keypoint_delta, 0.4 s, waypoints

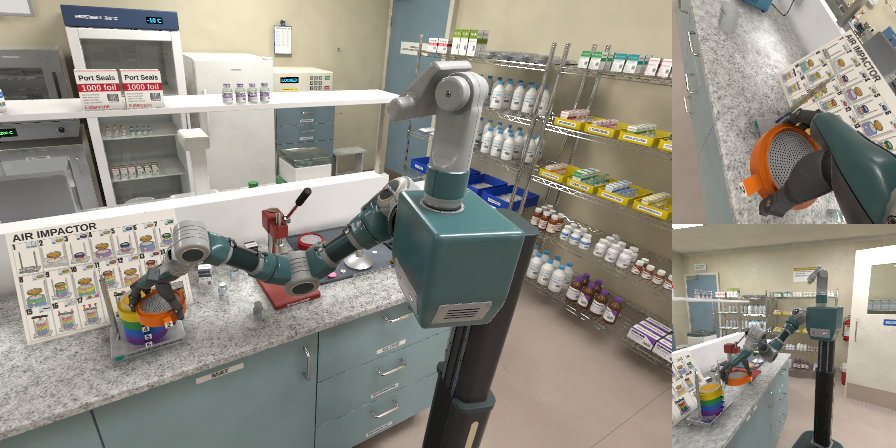R -379 608 724, 3 100 0, -96 3 29, 96, tips 14 -2 125, 30 110 119, 5 116 116, -20 111 116, -31 122 88. Base. Camera 789, 2 45 89, 100 -5 0

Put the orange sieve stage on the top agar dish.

R425491539485500493514499504t499512502i500497500m500496501r499495502l501500500 B500500500
